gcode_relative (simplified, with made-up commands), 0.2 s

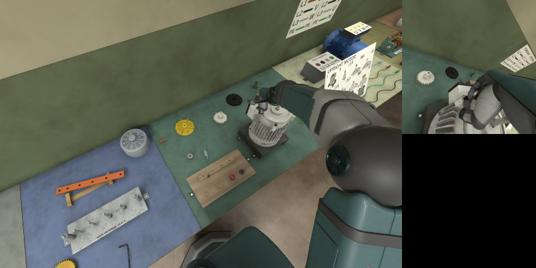R 462 527 1006, 0 0 -100, 62 78 0, 5, tips 18 32 106, 18 61 107, 7 43 74. Base. Head 58 58. Camera -23 232 1609, 28 45 -85, 85 -53 0

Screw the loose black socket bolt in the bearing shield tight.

G91 G1 X5.6 Y7.3 Z0.8 A0.0 B0.0 C0.0 S5.1
